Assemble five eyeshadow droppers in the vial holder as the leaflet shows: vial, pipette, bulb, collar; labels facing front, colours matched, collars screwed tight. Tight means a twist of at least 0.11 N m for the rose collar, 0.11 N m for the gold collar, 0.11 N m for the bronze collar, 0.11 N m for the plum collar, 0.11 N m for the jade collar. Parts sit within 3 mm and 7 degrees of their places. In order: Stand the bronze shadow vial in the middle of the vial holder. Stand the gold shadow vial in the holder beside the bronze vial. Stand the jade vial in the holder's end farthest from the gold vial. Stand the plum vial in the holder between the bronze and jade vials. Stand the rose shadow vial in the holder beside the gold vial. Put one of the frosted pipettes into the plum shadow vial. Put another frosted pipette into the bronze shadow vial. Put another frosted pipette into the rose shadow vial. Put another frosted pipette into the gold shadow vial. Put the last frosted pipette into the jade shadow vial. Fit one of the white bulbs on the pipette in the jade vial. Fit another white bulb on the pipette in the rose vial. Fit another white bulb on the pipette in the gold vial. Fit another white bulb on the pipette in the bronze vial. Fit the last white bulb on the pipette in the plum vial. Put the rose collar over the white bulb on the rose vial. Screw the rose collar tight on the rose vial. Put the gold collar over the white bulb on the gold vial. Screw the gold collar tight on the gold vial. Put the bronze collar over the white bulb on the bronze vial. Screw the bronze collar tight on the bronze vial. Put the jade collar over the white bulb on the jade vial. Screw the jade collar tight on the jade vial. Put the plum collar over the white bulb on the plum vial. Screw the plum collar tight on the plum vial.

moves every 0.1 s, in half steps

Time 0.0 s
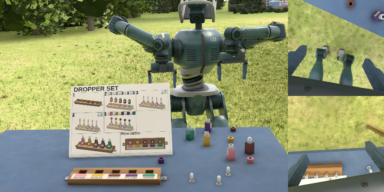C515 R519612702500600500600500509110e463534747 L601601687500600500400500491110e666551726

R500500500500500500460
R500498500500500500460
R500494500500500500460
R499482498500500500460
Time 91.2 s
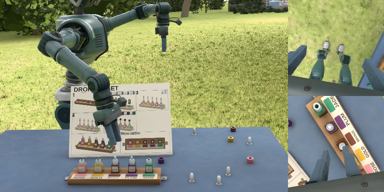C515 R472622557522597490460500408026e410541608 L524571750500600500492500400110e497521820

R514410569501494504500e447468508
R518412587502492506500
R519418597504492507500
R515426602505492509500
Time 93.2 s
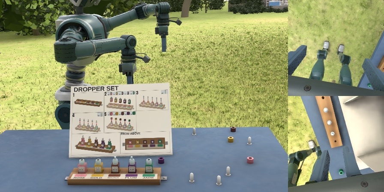C515 R482606657501600500490500400026e424548608 L524571750500600500492500400110e497520820

R502624522
R500620513500496500500
R500608506e516530507
R500586503
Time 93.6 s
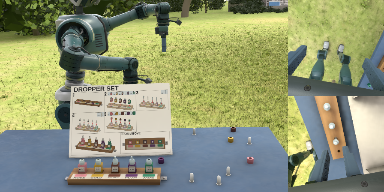C515 R482630660500600500492500400026e428556610 L524571750500600500492500400110e497520820

R503560500
R500532500
R500510500
hold
hold
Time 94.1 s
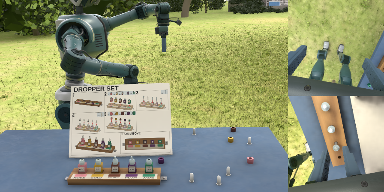C515 R482636660500600500492500400026e429559611 L524571750500600500492500400110e497520820

R500508500
R499516498
R497520500
R498518501
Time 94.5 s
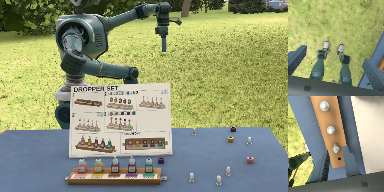C515 R482638660500600500492500400026e430560611 L524571750500600500492500400110e497520820

R498516501
R500512500
hold
hold
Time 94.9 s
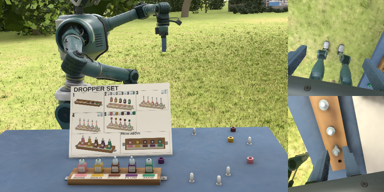C515 R482641660500600500492500400026e430561611 L524571750500600500492500400110e497520820

R500500500500500500474
hold
hold
hold
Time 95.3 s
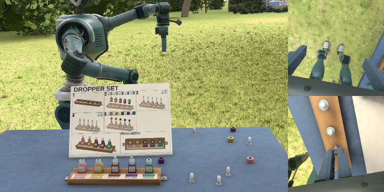C515 R482641660500600500492500400006e430561611 L524571750500600500492500400110e497520820

hold
hold
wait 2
R500476500
R500448500
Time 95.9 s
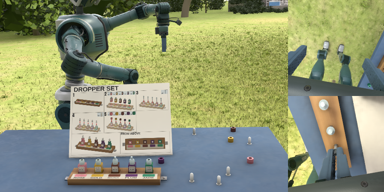C515 R482639660500600500492500400005e430561611 L524571750500600500492500400110e497520820

R497416497
R496396495501502502500
R491382486501504502500
R486378478500506500500
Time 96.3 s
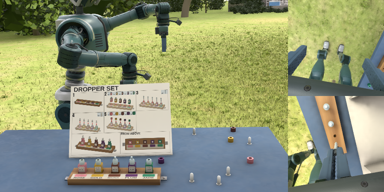C515 R481622659500600500491500400005e425552609 L524571750500600500492500400110e497520820

R480378467500506500500
R475380461501506502500
R471382454501506502500
R469386448500508500500
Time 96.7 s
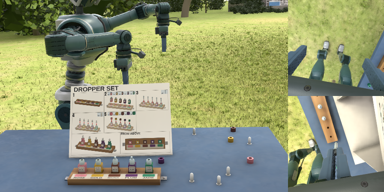C515 R476594651501600500486500401005e414540608 L524571750500600500492500400110e497520820

R464390439500508500500e435466510
R462400433501508502500
R461418423501510502500
R462440417498510501500
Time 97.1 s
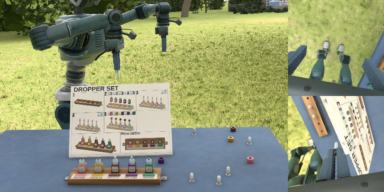C515 R469573637501600501480501402005e399534611 L524571750500600500492500400110e497520820

R465468412498508501500
R467494408500508500500
R470524402500508500500e450488521
R473546403499508498500e463494518
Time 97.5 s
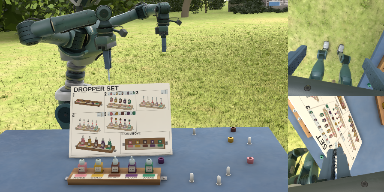C515 R461571618501600501474501403005e387530615 L524571750500600500492500400110e497520820

R477568404497510500500
R479580403498510501500
R479586403498510501500
R476586403497508500500
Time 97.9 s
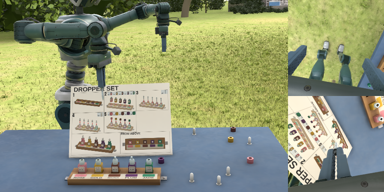C515 R457586598500600501468501405005e384529617 L524571750500600500492500400110e497521820

R473584403497508500500
R472580401499508498500e515516490
R469576398500508500500e522522486
R463568397498506501500
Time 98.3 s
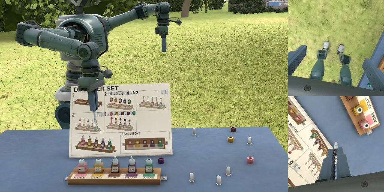C515 R451601580501600501463501407005e387531615 L524571750500600500492500400110e497520820

R459564398498506501500
R460562406
R469560426497504500500
R479558450
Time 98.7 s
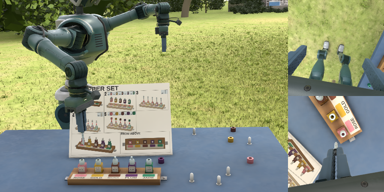C515 R442614560500600501460501409005e395536612 L524571750500600500492500400110e497520820

R490548472
R497534490
R500518497
hold
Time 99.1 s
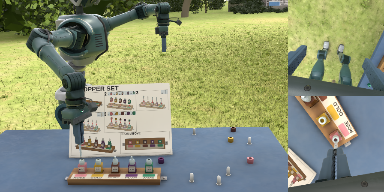C515 R440623555500600500459500409005e399538610 L524571750500600500492500400110e497520820

hold
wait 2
R503502500
R503506500
R503510500
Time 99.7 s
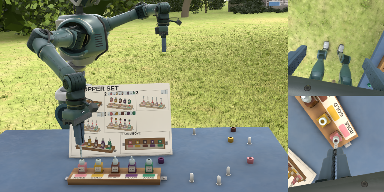C515 R441624555500600500459500409005e400538610 L524571750500600500492500400110e497520820

R500512500
R500512500
R500512500
R500512500
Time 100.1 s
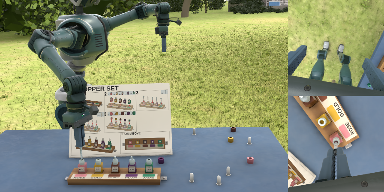C515 R441626555500600500459500409005e401539610 L524571750500600500492500400110e497520820

R500512500
R500512500
R500512500
R500512500
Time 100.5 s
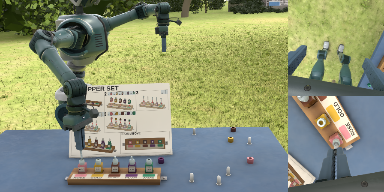C515 R441629555500600500459500409005e402539610 L524571750500600500492500400110e497520820

R500512500
R500512500
R500512500
R500512500
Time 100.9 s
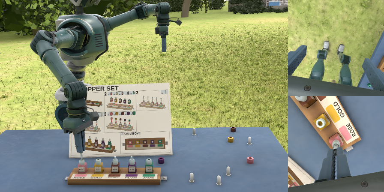C515 R441631555500600500459500409005e403540609 L524571750500600500492500400110e497520820

R500512500
R500512500
R500512500
R500512500
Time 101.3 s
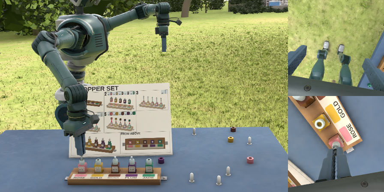C515 R440634555500600500459500409005e405541609 L524571750500600500492500400110e497520820

R500512500
R500512500
R500512500
R500512500
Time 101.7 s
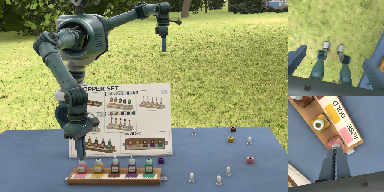C515 R440636555500600500459500409005e406542609 L524571750500600500492500400110e497520820

R500512500
R500510500
R500508500
hold
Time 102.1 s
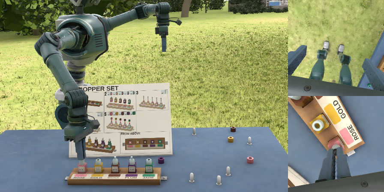C515 R440638555500600500459500409005e407542609 L524571750500600500492500400110e497520820

hold
R502502499
hold
hold
R500502500
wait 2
R500502500500500500515
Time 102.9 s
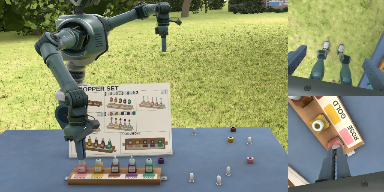C515 R440638555500600500459500409005e407542609 L524571750500600500492500400110e497520820

hold
hold
hold
R501488502500500500506
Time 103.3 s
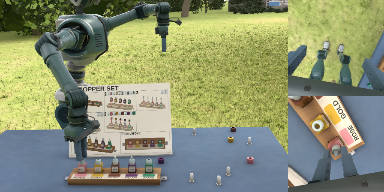C515 R441638555500600500459500409020e407542609 L524571750500600500492500400110e497520820

R501468502
R503450510
R509438524
R517434546
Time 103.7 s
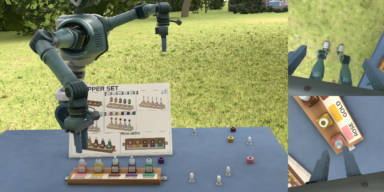C515 R442629557500600500459500409026e401538610 L524571750500600500492500400110e497520820

R526432572503500500500
R534434594
R540438607e457472518
R544440609e466480515
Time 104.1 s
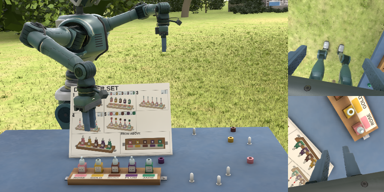C515 R448615575500600500459500409026e391531614 L524571750500600500492500400110e497520820

R546436608e476484512
R546432605e485492507
R548426604
R550422599
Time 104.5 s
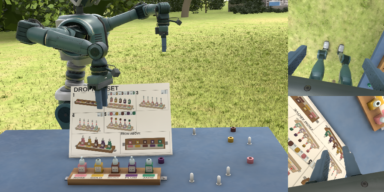C515 R458601597500600500459500409026e387529615 L524571750500600500492500400110e497520820

R550420597
R551424595
R553432597
R555448600
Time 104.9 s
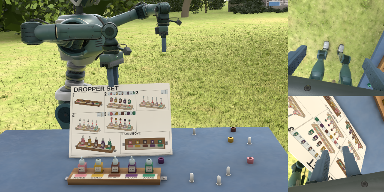C515 R467586614500600500459500409026e393531613 L524571750500600500492500400110e497520820

R558468603
R558494603
R555518600
R551544595
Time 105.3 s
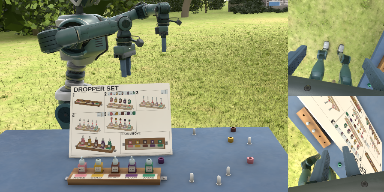C515 R480582637500600500459500409026e412539608 L524571750500600500492500400110e497520820

R546566586
R540586573
R535600560500500500500
R526614546e545540510
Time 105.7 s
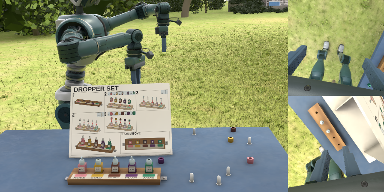C515 R489599653499600500459500409026e428550609 L524571750500600500492500400110e497520820

R518622534
R514622522
R509618514
R504602507
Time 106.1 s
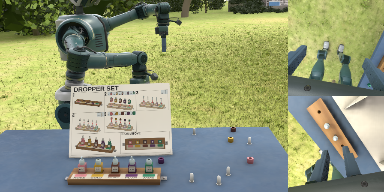C515 R492624659499600501459500409026e435559612 L524571750500600500492500400110e497520820

R500578503
R500548500
hold
R500504500
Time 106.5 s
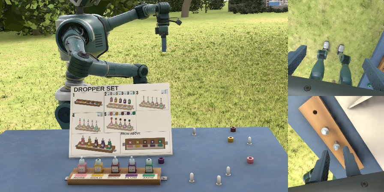C515 R492635659500600501459500409026e436563613 L524571750500600500492500400110e497520820

hold
hold
hold
R500508500
R499516498
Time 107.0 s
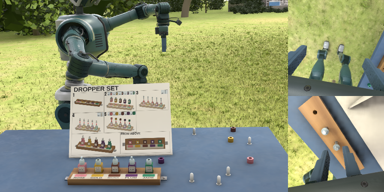C515 R492636659500600501459501409026e436563613 L524571750500600500492500400110e497520820

R499522498
R499520498
R500516500
R500512500
